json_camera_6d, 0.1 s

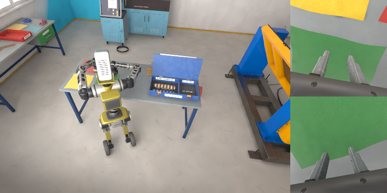R -381 -239 2031, -4 68 74, 31 -69 65, 45. L -594 -278 2043, -2 69 73, 16 -72 68, 41. Base. Camera 1386, 2 -68 -73
{"right": {"position": [-0.381, -0.239, 2.031], "rotation": [-0.951, -0.250, 0.183, 0.307, -0.693, 0.652], "gripper": 0.045}, "left": {"position": [-0.594, -0.278, 2.043], "rotation": [-0.987, -0.131, 0.093, 0.159, -0.715, 0.681], "gripper": 0.041}, "base": [0.000, 0.000, 0.000]}

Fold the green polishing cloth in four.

{"right": {"position": [-0.377, -0.237, 2.040], "rotation": [-0.982, -0.155, 0.104, 0.184, -0.715, 0.674], "gripper": 0.040}, "left": {"position": [-0.593, -0.266, 2.056], "rotation": [-0.990, -0.123, 0.076, 0.142, -0.722, 0.677], "gripper": 0.041}, "base": [0.000, 0.000, 0.000]}
